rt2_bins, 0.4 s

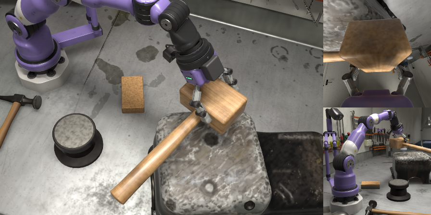R 444 283 1153, 49 31 -81, -35 92 14, 74. Camera 733 -14 1732, -48 27 -83, 44 90 4

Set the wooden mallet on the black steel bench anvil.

0 92 78 130 132 129 171 56
